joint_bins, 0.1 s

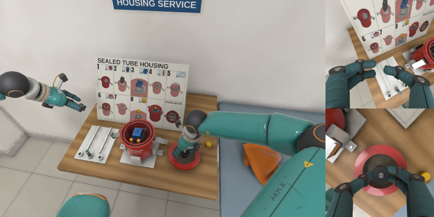R joints 103 70 -107 113 -89 52 -69, 450 -222 41, 12 10 -99, 65 -76 0, 28, tips 0 -21 144, 12 24 146, -12 24 146. L joints 98 81 -83 116 -96 50 -60, 531 194 193, 49 -30 -82, -53 -85 -1, 14, tips 0 16 130, 12 -15 131, -12 -15 131. Torso joints 474. Base. Camera 77 -198 702, 67 10 -74, 12 -99 -3

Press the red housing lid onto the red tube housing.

132 134 131 130 134 133 123 27 128 128 128 128 128 128 128 128 128 128 128 128 128 128 128 128 29 128 128 128 128 128 128 128 128 128 128 128 128 128
